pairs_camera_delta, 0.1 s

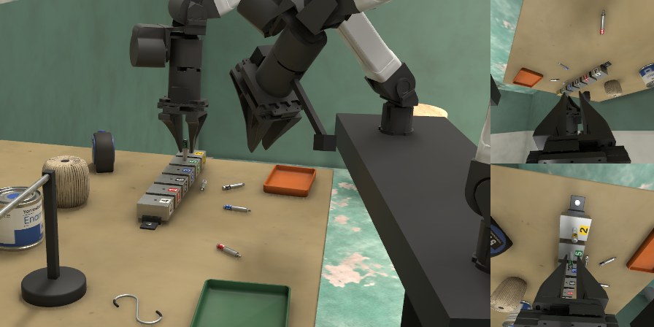R -107 -31 1332, -6 98 16, 99 7 -11, 18. L 22 -29 1074, -41 55 73, -81 15 -57, 24. Camera 461, 4 -95 -32

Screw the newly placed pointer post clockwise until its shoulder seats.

R: position x=-1 y=-1 z=+1 rotation rx=+0.8 ry=-23.4 rz=-8.3 | L: position x=+0 y=+0 z=+0
